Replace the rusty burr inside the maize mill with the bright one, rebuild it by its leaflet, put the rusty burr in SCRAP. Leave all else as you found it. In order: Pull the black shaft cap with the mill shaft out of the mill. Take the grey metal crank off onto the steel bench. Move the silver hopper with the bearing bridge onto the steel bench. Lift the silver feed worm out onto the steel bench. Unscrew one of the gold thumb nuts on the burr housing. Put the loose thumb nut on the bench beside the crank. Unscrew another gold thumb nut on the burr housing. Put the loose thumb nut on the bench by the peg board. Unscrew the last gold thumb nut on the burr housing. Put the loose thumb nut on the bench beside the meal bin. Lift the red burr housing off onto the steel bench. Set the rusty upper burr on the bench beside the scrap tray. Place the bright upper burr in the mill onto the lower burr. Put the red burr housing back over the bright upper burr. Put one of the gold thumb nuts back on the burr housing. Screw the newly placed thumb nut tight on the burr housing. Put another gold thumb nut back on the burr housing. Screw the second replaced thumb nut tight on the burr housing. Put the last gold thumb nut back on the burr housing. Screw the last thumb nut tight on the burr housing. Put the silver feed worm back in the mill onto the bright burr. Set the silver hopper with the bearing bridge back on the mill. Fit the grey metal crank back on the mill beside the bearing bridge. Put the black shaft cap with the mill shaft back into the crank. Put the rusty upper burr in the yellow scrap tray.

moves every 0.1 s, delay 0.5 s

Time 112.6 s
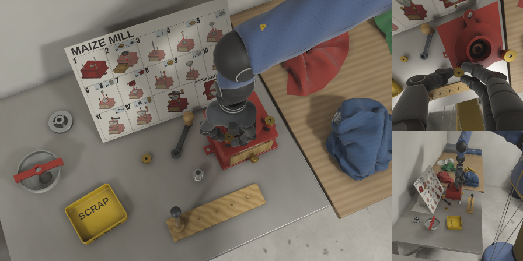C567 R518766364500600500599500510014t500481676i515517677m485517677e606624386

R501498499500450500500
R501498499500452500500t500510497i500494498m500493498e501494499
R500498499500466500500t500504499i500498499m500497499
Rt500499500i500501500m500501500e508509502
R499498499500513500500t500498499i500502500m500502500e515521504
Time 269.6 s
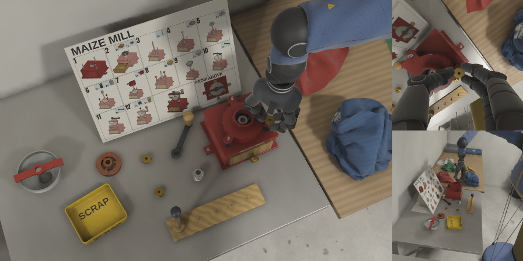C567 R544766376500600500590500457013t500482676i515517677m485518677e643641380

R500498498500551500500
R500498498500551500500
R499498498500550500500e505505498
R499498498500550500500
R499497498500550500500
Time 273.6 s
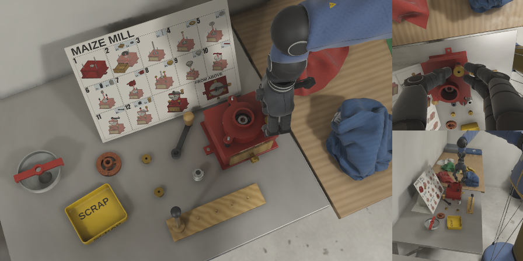C567 R544765376501600500529499404025t500475677i515523678m485523678e644643379

R499499498500450500500
R499499498500450501500e500496499
R500499497500450501500t500499500
R500498497501450501500
R500498498501450500500e502498499
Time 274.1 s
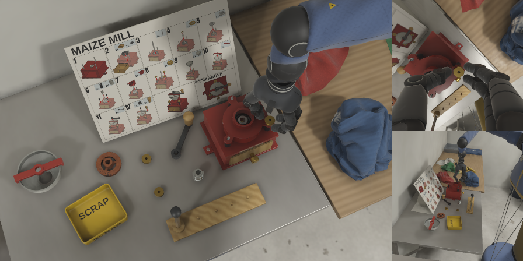C567 R544765375500600500597500474025t500475677i515523678m485523678e643640379

R500498498500450500500
R500498498500451500500e500496499
R501500498500451500500
R501500498500461500500t500505500i500496500m500495500
R500500499500478500500
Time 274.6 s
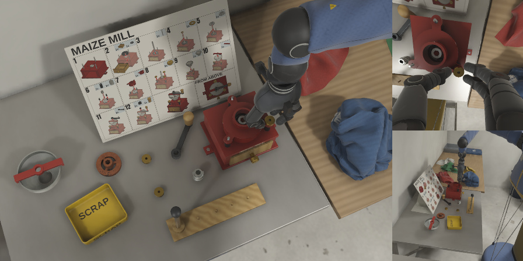C567 R544765375500600500585500553026t500475677i515523678m485523678e643639379

R499499499500492500500t500505500i500496500m500495500
Rt500501500i500501500m500499500
Rt500504498i500498499m500497499
Rt500508496i500495498m500494497
Rt500505498i500497499m500496498
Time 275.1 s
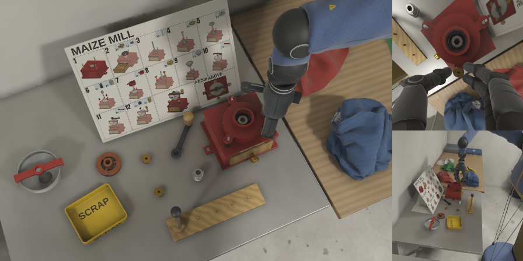C567 R544766375500600500520500598020t500478677i515521678m485520678e642637379

R500499499501510500500t500506498i500497499m500495498
R499498499501529500500t500507498i500497499e503502499
R499498499500543500500t500509497i500495499m500494498
R499498500500548500500t500510497i500494499m500493498e504504499
R499499500500548500500t500511496i500493498m500491497
R499499499500549500500t500513495i500493497m500491497e501504500
R499498500500550500500i500492497m500490497
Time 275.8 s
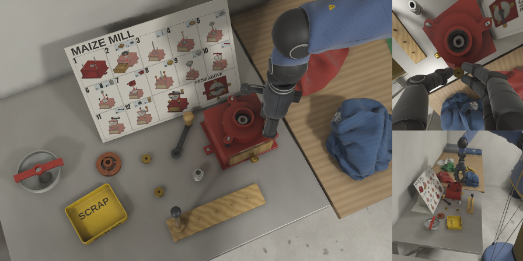C567 R544766375500600500523500597016t500480676i515518677m485518677e642637379

R499498500500550500500
R500498500500550500500e502506499
R500498500500551500500
R500498499500550500500
R500498499500550500500e502504499
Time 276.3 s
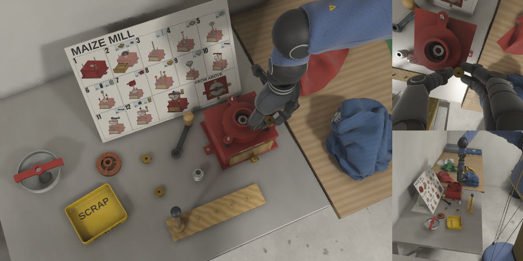C567 R544766375500600500588500548014t500481676i515517677m485518677e643639379

R500499499500550499500
R500498499500550499500
R500498499500550500500e505506498
R500498499500551500500
R500498498500550500500e503504499
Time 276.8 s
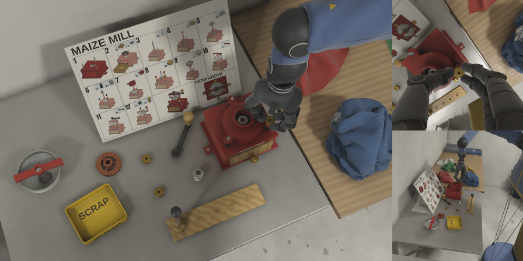C567 R544766376500600500592500460014t500481676i515517677m485518678e644642379

R500499498500550500500
R500498498500550500500e505504498
R500498498500550500500
R499498498500550500500e502503499
R499498498499550500500
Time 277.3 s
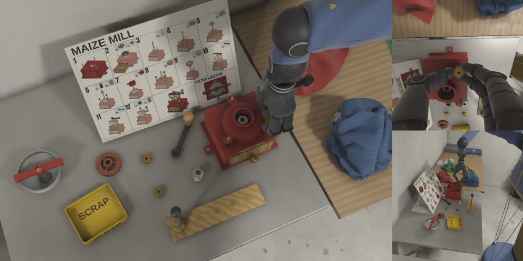C567 R544766376500600500523500403014t500481676i515517677m485518678e644643379

R499498498499550500500
R499498498500549499500e504506499
R499498498500548499500
R498498498500548500500e502502499
R498498498500548500500
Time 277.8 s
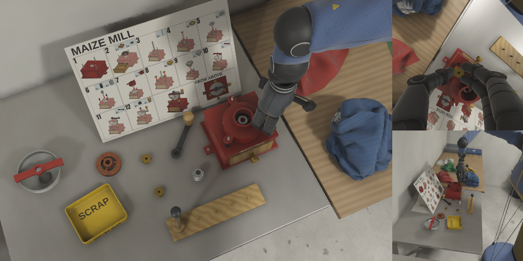C567 R545766376500600500437500422013t500481676i515517677m485517678e645645379

R498498498500548500500
R498498498500548500500e505506498
R498498498500548500500
R498498498500548500500e502503499
R498498498500544500500t500509497i500494498m500494498
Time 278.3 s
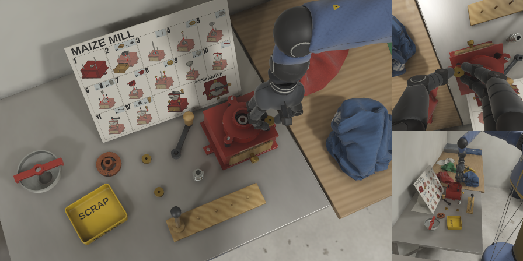C567 R545766375500600499400500500013t500481676i515517677m485517678e646647379

R498498499500529500500t500503499i500498499m500498499
R499498499500509500500t500499500i500501500m500501500
R499498499500482500500t500498500i500502500m500502500
R499497499501462500500t500497500i500504500m500503500e503498499
R500497499501453500500t500497500m500503500
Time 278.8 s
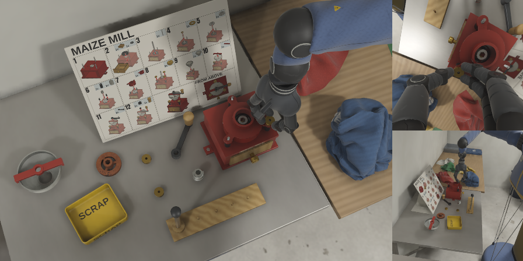C567 R545766375500600500437500577013t500481676i515517677m485516678e646648379

R501497500500452500500e502496499
R500498500500452500500t500499499i500502500
R500498500500452500500m500502500
R500499499500452500500i500502501m500502500e503499499
R500498499500452500500t500500501
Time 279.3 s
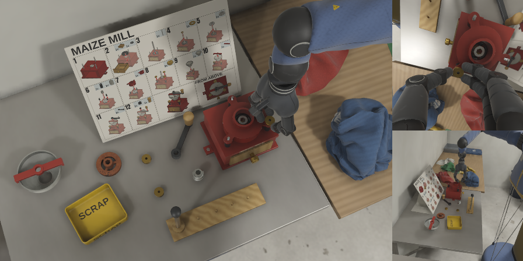C567 R545766375500600500435500576019t500478677i515519677m485519678e646648379

R499498499500452500500e500496500
R499499499500452500500i500501500m500502500
R499499499501450500500e500497500
R499499499501450500500
R498498499500450500500e502497500
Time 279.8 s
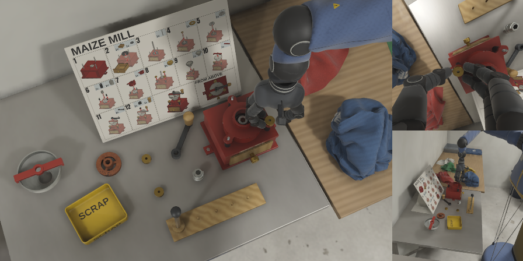C567 R545765375500600500401500490024t500476676i515522678m485522678e646646379

R499499499500450500500
R499499499500450500500e500497500
R498498499500450501500
R498498499500450501500e501496499
R499499498501450500500
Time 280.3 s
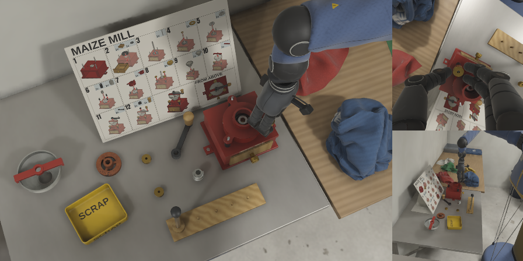C567 R545765376500600500446500416025t500476677i515523678m485524678e645644379

R499498498501450500500
R499498498500450500500e500498500
R499499498500450500500
R499499498500450501500e503497498
R500499497500450501500
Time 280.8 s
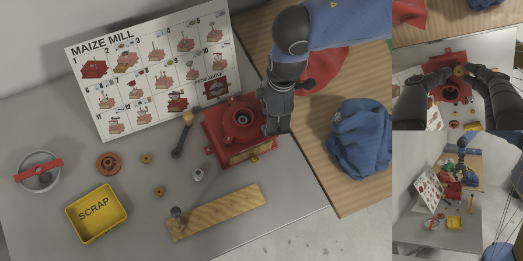C567 R544765376500600499526499403025t500476677i515523678m485524678e644643379

R500498498501450500500
R499497498501450500500t500499499e500496500
R499499498500450500500
R500499498500450500500t500499500e503496499
R501499498500450500500
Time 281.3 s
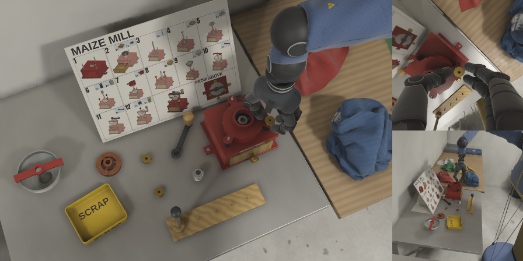C567 R544766375500600500592500462025t500476677i515523678m485524678e643641380

R500498498500450501500
R500499498500451500500e503498499
R501500498500453500500t500503500i500498500m500498500
R500500498500467500500t500505500i500496500m500496500
R500500498500484500500t500505500i500496500
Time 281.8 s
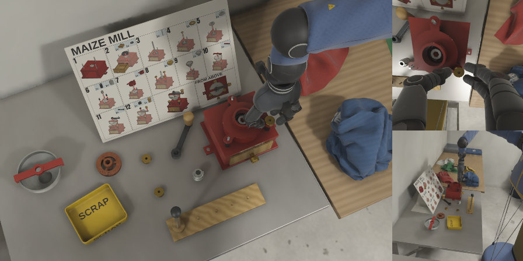C567 R544766375500600500587500550026t500475676i515523678m485524678e642639379

R500499499501494500500t500505500i500496500m500496500
Rt500501500i500500501m500499500e501498500
Rt500504498i500499499m500499499
R499499499t500509496i500495498m500496498
R499500499500502500500t500514494i500491496m500492497
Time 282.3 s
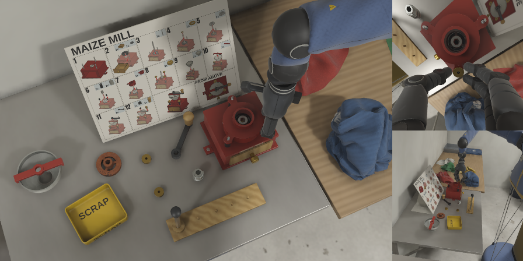C567 R544766375500600500523500597022t500477677i515522678m485522678e642638379

R499498499500516500500
R499498500500535500500t500513495m500492498
R499498500500546500500i500494498m500493498e503505499
R499498500500549500500
R499498500500549500500e503504499
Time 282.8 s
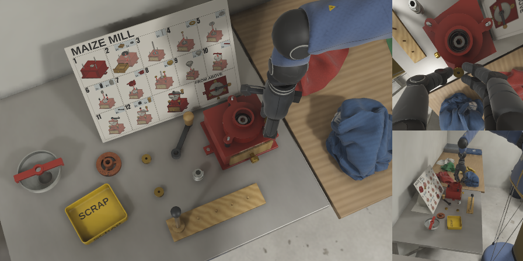C567 R544766375500600500518500598016t500480676i515518677m485519677e642637379

R499498500500550500500
R499498500500549500500
R500498500500548500500e502504499
R500498499500548500500
R500498499500548500500
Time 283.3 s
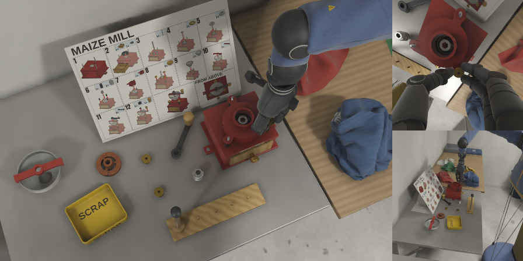C567 R544766375500600500569500573014t500481676i515516677m485518677e642639379

R500498499500548500500e502505499
R500498499500549499500
R500498499500550499500
R500498499500550500500e506505498
R500498498500549500500
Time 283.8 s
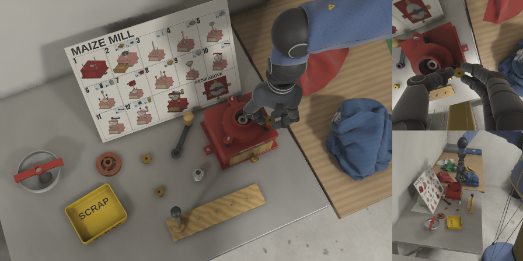C567 R544766375500600500599500483014t500481676i515517677m485518677e643641379

R500498498500549500500
R500498498500548500500e503504499
R500498498500548500500
R500498498500548500500
R500498498500549500500e504504498
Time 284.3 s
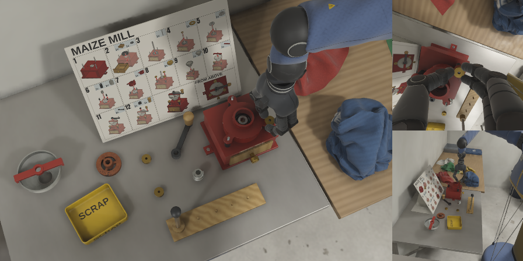C567 R544766376500600500556500417014t500481676i515517677m485518677e644643379

R499498498500549499500
R499497498500548499500
R498498498500548500500e505506499
R498498498500548500500
R498498498500548500500e504504499
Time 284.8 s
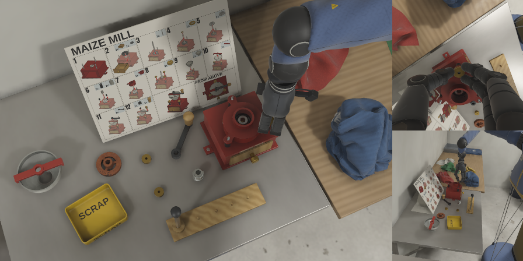C567 R545766376500600500471500404014t500481676i515517677m485518677e645645379

R498498499500549500500m500491497
R498498499500549500500e502501499
R500499500500484500500
R500499500i500497499m500490496
hold
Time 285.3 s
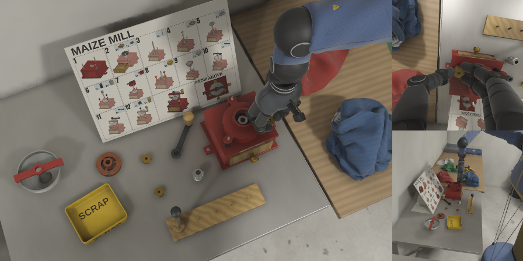C567 R545766375500600500408500461013t500481676i515515677m485518677e646647379

hold
hold
Rt500506498i500497499m500495498
Rt500501500i500499500m500499500
Rt500499500i500501500m500501500
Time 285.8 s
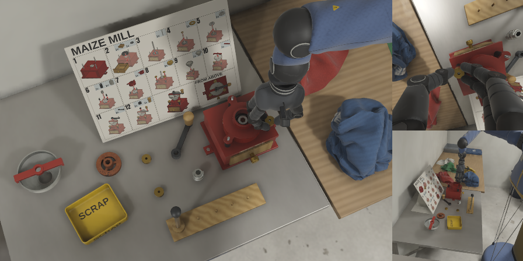C567 R545766375500600499401500484013t500481676i515515676m485518677e646647379

Rt500497500i500503500m500503500
Rt500497500i500504500m500504500
Rt500495499i500507500m500507500
Rt500495500i500508501m500509501
Ri500506501m500510501
Rm500511502
Rm500511503
Rm500511503
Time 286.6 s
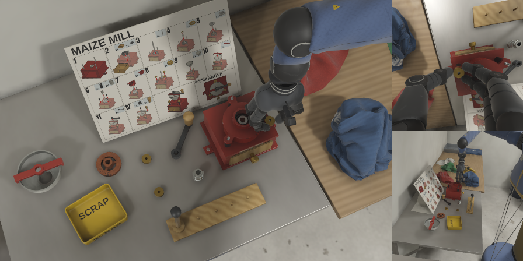C567 R545766375500600499402500482019t500478676i515519677m485520677e646647379

Rt500499500m500512503
Rm500513503
Rm500513503
Rm500514503
R498494499m500515503
R497483499e501484498
R495474497500498499500m500513503e496475499
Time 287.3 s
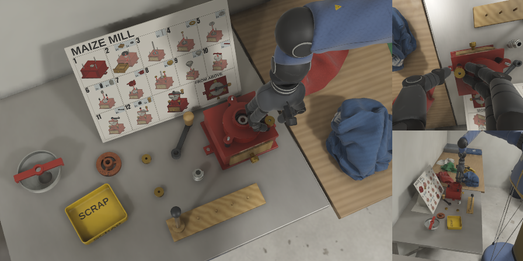C567 R546766375500600500402500482029t500473676i515525678m485523677e647647379

R491473494500494499500e492478501
R482478489500487500500m500494499e485484504
R470489484500477500500m500489498
R461495479500469500500m500489498
R454497476500465500500
R453499474500464500500m500497499e449494515
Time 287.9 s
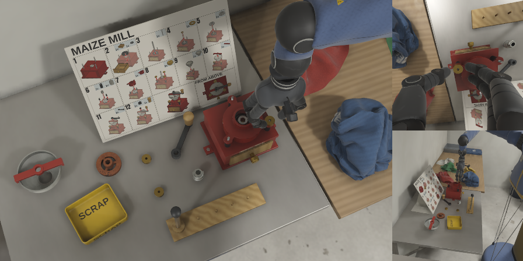C567 R544759375500600500402500480036t500473676i515525678m485537680e646641378

R452499473500463501500e447493512
R455498475500465501500e450494509
R462499479500470501500e458498506
R469502483500475501500e465501504
R473509484500479501500e469506504
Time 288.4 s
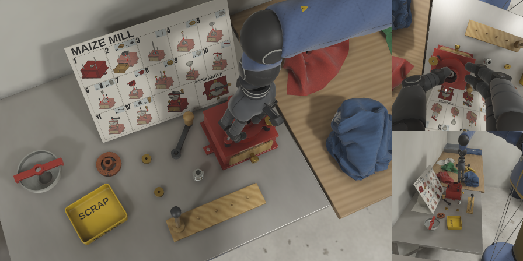C567 R526755366500600500423500436031t500473676i515525678m485527679e628635384

R472517484500479501500e466512504
R467525481500474501500e459516504
R462528480500471501500e452518502
R461529479500470501500e451519500
R461529479500470501500e451522498
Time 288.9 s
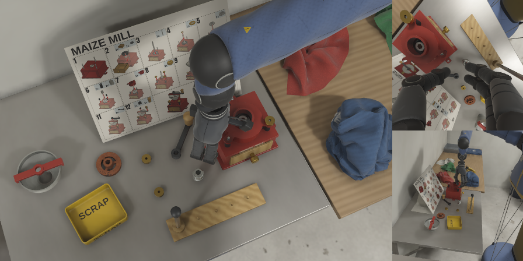C567 R505757354500600500472500404031t500473676i515525678m485526678e597632389

R463529478501471501500e456529498
R466526480501473501500e462529497
R472522484500478501500e469519496
R481514489500485501500e479511496
R491505494
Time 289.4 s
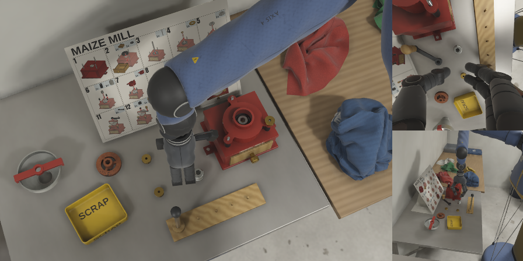C567 R487770346500600499518499402031t500473676i515525678m485526678e576638390

hold
hold
hold
hold
hold
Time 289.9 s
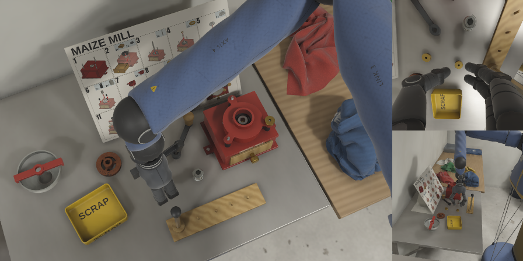C567 R473782338500600499554499416031t500473676i515526678m485526678e556648388

hold
R500509498
R500519497
R500523497
R499521499
R499520499
R499517498
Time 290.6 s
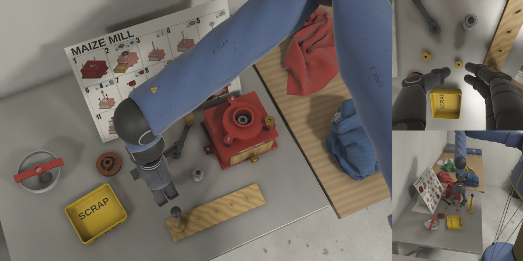C567 R473782338499600500554500416031t500473676i515526678m485526678e556650388

R500510498
hold
hold
Rt500503500i500497500m500496500
Rt500509500i500496500
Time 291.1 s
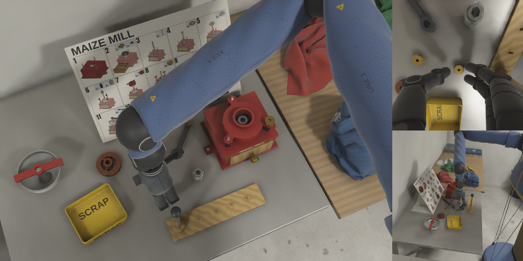C567 R473793338500600499554499416031t500473676i515526678m485526678e554657388

Rt500504500m500496500
Rt500504500i500496500m500495500
Rt500503500i500496500
Ri500496500m500495500
Rt500499500i500501500m500500499
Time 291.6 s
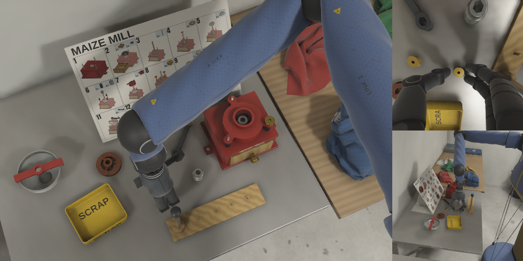C567 R473796338500600499554500416028t500474676i515525678m485525678e554660388

Rt500503499i500498499m500498499
Rt500507497i500495498m500496498
Rt500509497i500494498m500494499
Ri500494498m500494498
Ri500494498m500494498
Rm500493498
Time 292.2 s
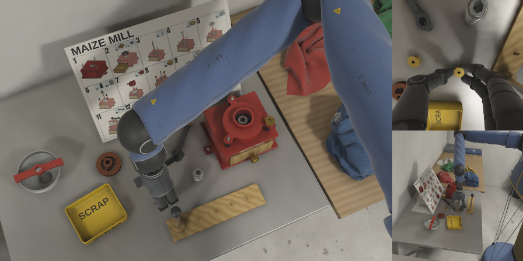C567 R473796338500600499554500416017t500480677i515520678m485519678e554660388

hold
hold
R500487499e502490501
R503476500500497500500
R511469505501481500500t500508497i500493498
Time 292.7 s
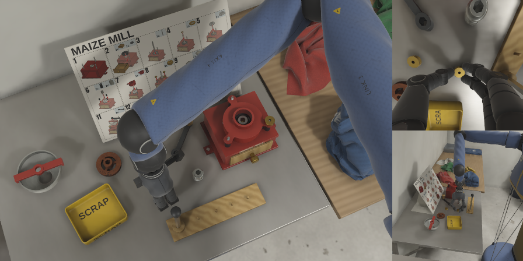C567 R473796338500600499554500416015t500482676i515519677m485518677e554660388

R521470510500465500500i500494498
R526468515500456500500e532465504
R529469516500453500500t500510496i500493498m500492497e533464502
R529469515500453500500t500511496i500491498m500491497e533466500
R527470515500454499500e534468500
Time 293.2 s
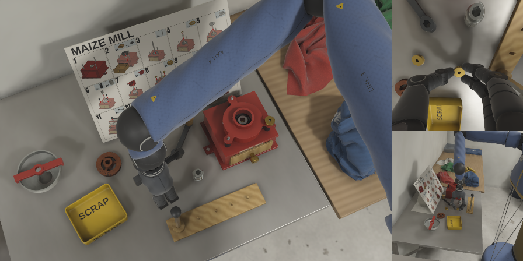C567 R474790338499600500558500419014t500481676i515519677m485518678e556653388

R527471515500454499500t500511496i500491497m500490497e536471499
R527471515500454499500e535471497
R528471515500455499500
R527472515500455499500
R528474515500456499500
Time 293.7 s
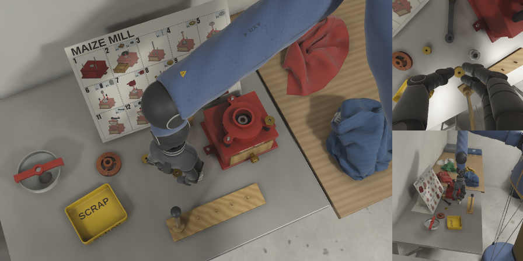C567 R487775345499600500597501477014t500482676i515518677m485518678e570638389

R527479515500456500500e535481493
R526487514500457500500e530486493
R524493513500458499500
R522500511500462499500
R519507510500467499500
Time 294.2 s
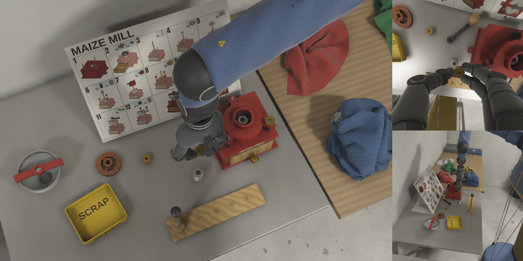C567 R501761354500600500582500557013t500482676i515518678m485518678e589623387

R511515506500481499500
R504518501e499511504
R500513498e497508503
hold
hold
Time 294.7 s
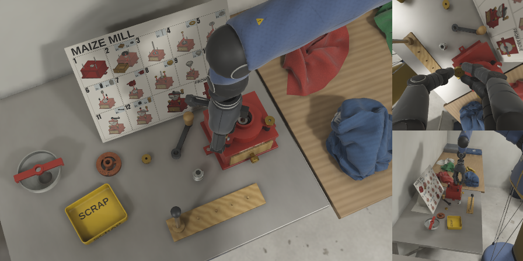C567 R515756361501600500520500598013t500482676i515518678m485518678e605616384

hold
hold
R499499499500499500500
R499499499
hold
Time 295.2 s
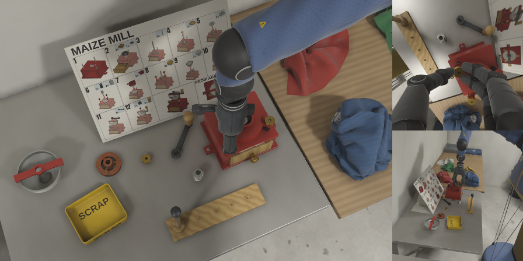C567 R518762363502600500503500600013t500482676i515518678m485518678e605619385

hold
hold
R501499498e508509502
R501500498e510515503
R500502498e510517504
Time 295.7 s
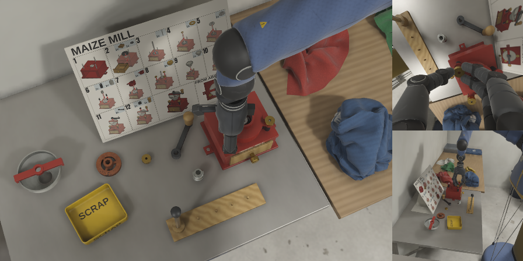C567 R518762363501600500502500600013t500482676i515518678m485518678e605619385

R500504498e505514503
R499504499
R499504498
R499504498
R500503499
hold
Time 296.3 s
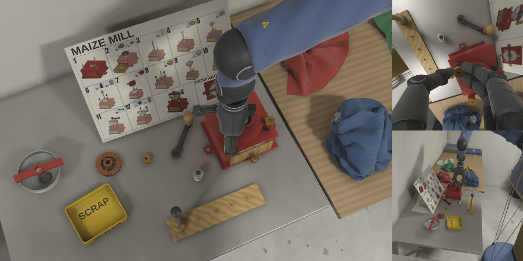C567 R518763363501600500502500600013t500482676i515518678m485518678e608624386

R500499499
hold
hold
hold
hold
